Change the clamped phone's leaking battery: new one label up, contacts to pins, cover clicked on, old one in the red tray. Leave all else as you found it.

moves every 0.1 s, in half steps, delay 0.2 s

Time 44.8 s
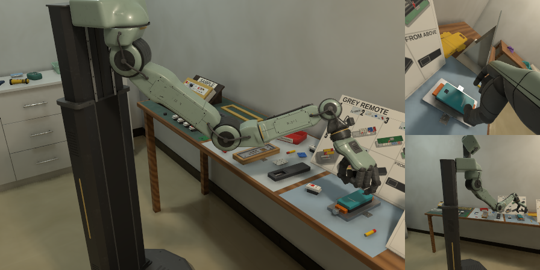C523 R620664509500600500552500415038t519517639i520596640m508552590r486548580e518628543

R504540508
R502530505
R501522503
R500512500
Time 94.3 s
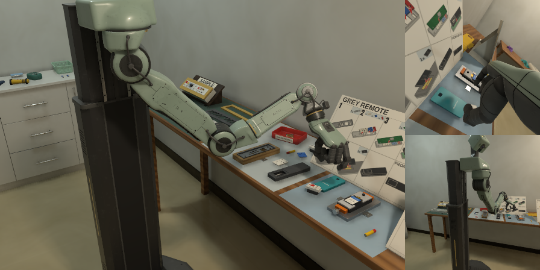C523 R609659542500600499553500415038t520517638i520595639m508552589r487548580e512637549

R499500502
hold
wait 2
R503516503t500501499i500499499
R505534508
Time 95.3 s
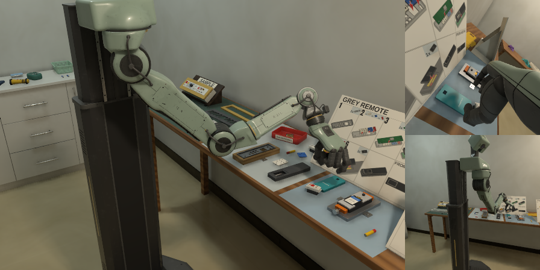C523 R610666544499600500552500415036t520518637i520594638m508552589r487548580e512637550

R504548506
R503540503
R501530503
R501522503
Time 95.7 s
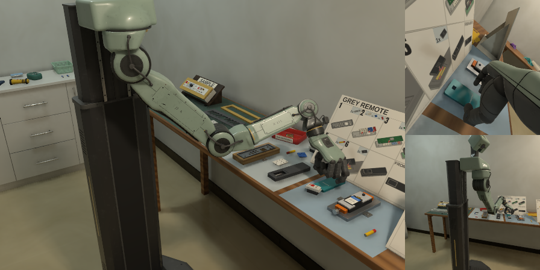C523 R612677547499600500552500414036t520518637i520594638m508552589r487548580e511638551

R500512500
hold
hold
R500500500t501501497i501499497
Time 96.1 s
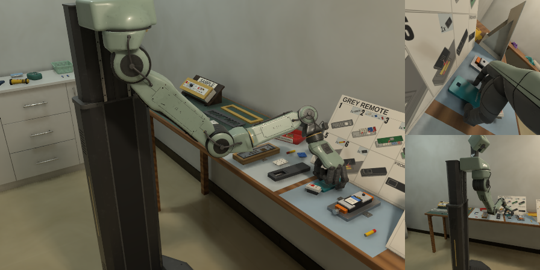C523 R612682547500600500552500414036t520518637i520594638m508552589r487548580e510638551

R500502500t502504492i502496492
R500502500t502504493i501496493
R500502500t502504495i501496496
Rt501504498i501495499
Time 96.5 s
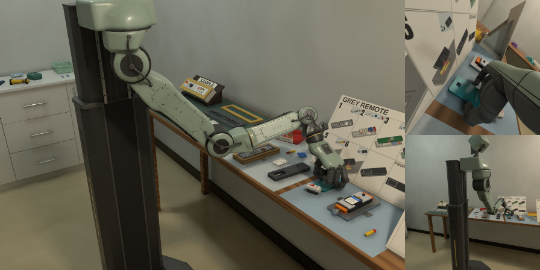C523 R612683547500600500552500414031t521521631i522591632m508552589r487548580e510638551

Rt500503500
R500500500t499498502i500499500
Rt500505501i501493498m500500498r500500498
Rt501513498i502487495m500499496r500500496
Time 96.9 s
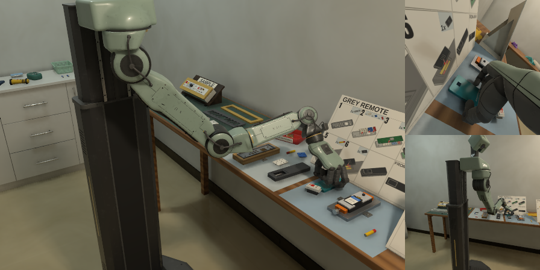C523 R612683547500600500552500414028t522523629i522588631m508552589r487548580e510638551

Ri502488496
Rt501514495i502487495m500500496r500500496
Rt501515495m500500496r500500497
R500498500i502486495m500500496r500500497
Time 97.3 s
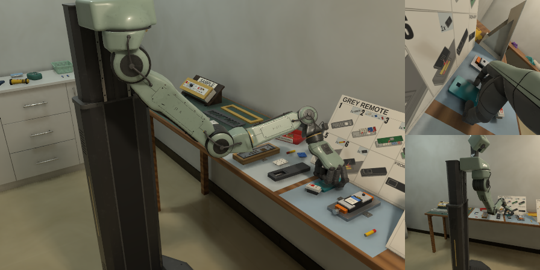C523 R612683547500600500552500414027t522523631i523587630m508552586r487548576e510638551

R500492500t501516495i502485495m500500496r500501497
R500486500
R500482500t501517494i502484494m500501497r500501497
R500478500
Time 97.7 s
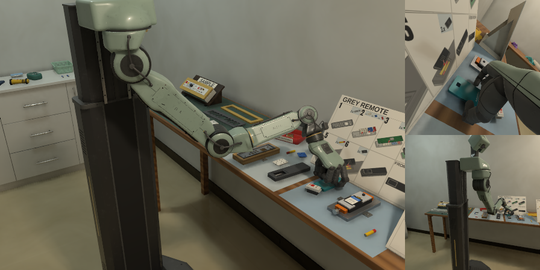C523 R612682547500600500552500414027t522523630i522587631m508552580r487549572e510638551

R500472500t502518494i503483494m500501498r500501498
R501466498
R500462496t501519494i503482493m500501498r500501498
R502452490
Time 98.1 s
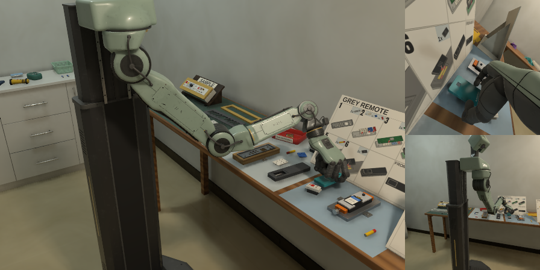C523 R612677547500600500552500414028t523523630i522588631m508553578r487550569e511638551

R505444481
R512448456
R520462430
R525480409
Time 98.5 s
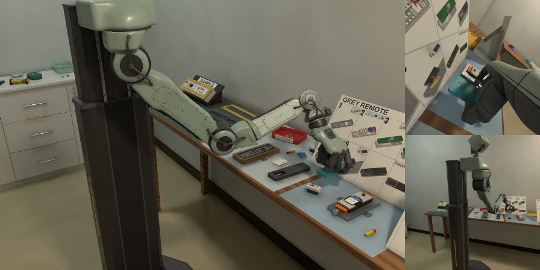C523 R613666544500600500552500415028t523523630i522587631m508554576r487551567e513636550

R529496400
R527504405
R523510417500498500500
R516524440
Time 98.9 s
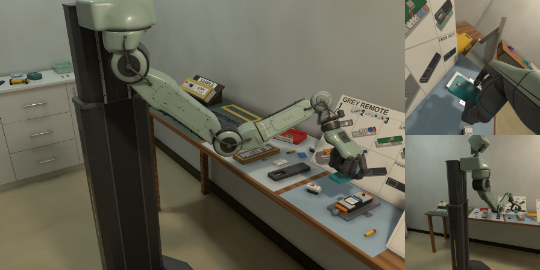C523 R618662527500600500552500415028t523523630i522587631m508554576r487551567e517633542

R510534461
R505532481
R502524494
R500514500
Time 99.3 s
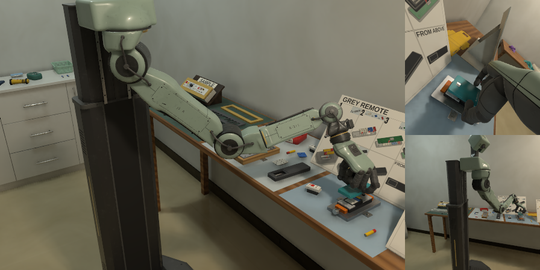C523 R621668512499600500553501415028t523523630i522587631m508554576r487551567e519632535

R498508499
hold
R500502500
hold
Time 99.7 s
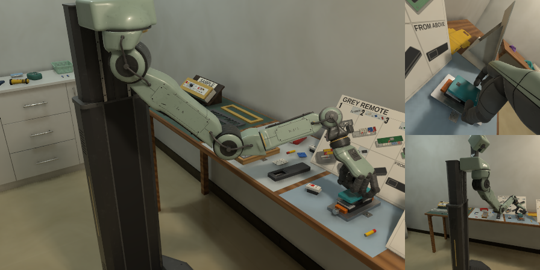C523 R621671511499600500553500415028t523523630i522587631m508554576r487551567e518632535

hold
hold
R500504500501498496500
R498506499502496494500
R498510499504496495500
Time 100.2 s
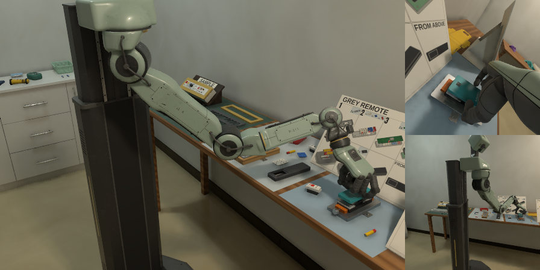C523 R622671512500600500553500415028t523523630i522587631m508554576r487551567e518632535

R501510498
R501510498
R500508500
R500508500
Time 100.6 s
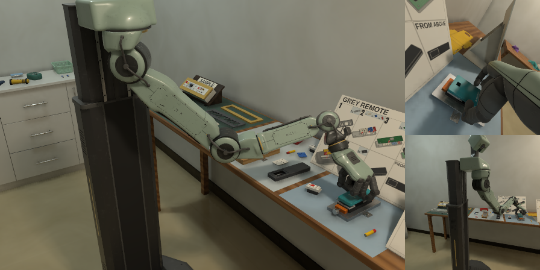C523 R622673511503600502555500416028t523523630i522587631m508554576r487551567e516635534

R498508499
R498508499
R500508500
R501506503t500519493i503483494r500501500
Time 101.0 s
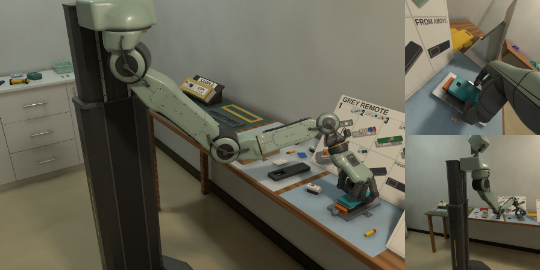C523 R621675511503600502555500416028t523523630i522587631m508554576r487551567e515635534

R501506503
R503506499
R501506496
R499508497
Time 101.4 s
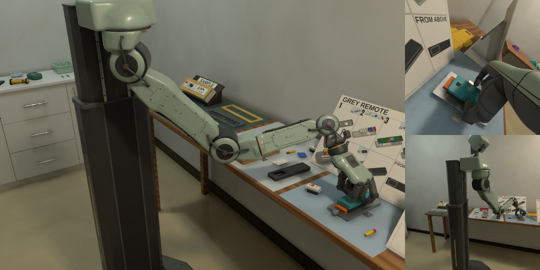C523 R622676512503600502554500416028t523524630i522588631m508554576r487552567e515635534

R498508499
R498508499
R500512500
R500516500
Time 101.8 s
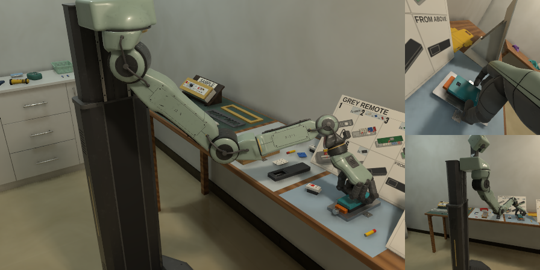C523 R621676512503600502554500416028t523523630i522588631m508554576r487552567e515636534

R500522500
R501530498
R501534498
R501534498t500518495i503482493
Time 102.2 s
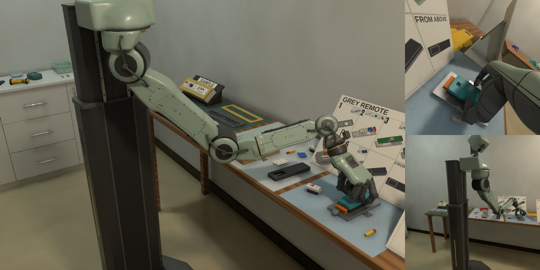C523 R622676512504600502554499416028t523523629i522588631m508554576r487552567e515635534

hold
hold
hold
R503526499t500509498i501490498
R503522499t500501500i500500501
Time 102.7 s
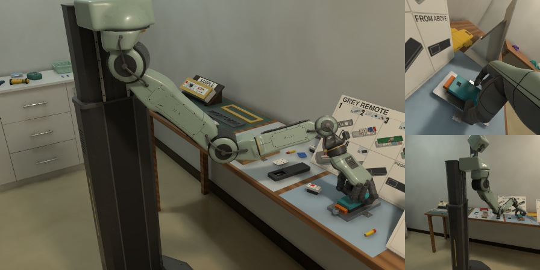C523 R621677512504600502554499416029t523523629i522588629m508554576r487552567e515636534

R501516498t500499500i500501500
R501510498
R501500498t500498501i500501501
R500488500t498498502i499501502
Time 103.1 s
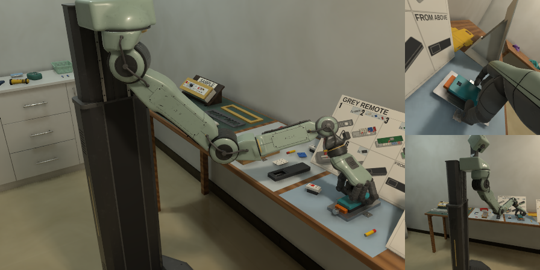C523 R622678512503600502555500416030t523523629i522589629m508554576r487552567e515636534

R498482499t499494509i498505509m500500501r500500501
R500476500t497492513i498506512m500499506r500498505
R500470500t498491515i498510516m500498509r500497508
R500464500t501491511m500498509r500497508
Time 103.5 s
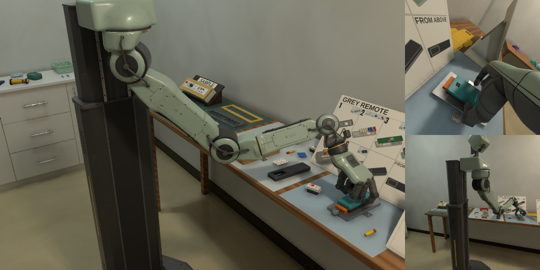C523 R621675511503600502555500416037t522518635i521593636m508554577r487552568e515635534

R498456499t501491506i500510506m500500507r500499506
R497448497t501493501i500509501r500500504
R489436489t500494500
R481426482m500500501
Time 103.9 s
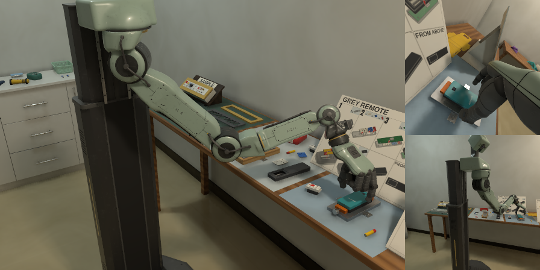C523 R621666511503600502555500416054t521506649i519606650m508552588r487548578e517634534

R473426475t498498500r500500501
R468436471
R473452475
R482468480
